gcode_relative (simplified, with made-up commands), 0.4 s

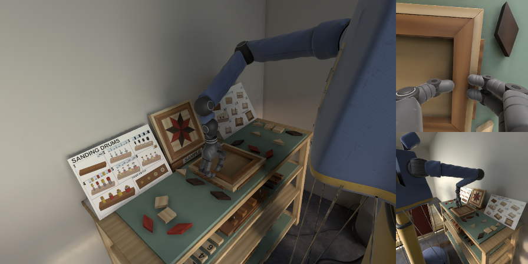R 608 -67 46, 0 1 -100, 25 97 0, 25, tips 0 -27 159, 15 20 161, -15 20 160. Camera 132 752 773, 49 -74 -46, -86 -51 -10

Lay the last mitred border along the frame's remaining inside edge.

G91 G1 X-0.5 Y0.2 Z-0.3 A0.0 B0.0 C0.0 S32.7
M100 (thumb) 0.0 -11.6 2.4
M100 (index) 0.0 9.6 1.8
M100 (middle) 0.0 9.6 1.9
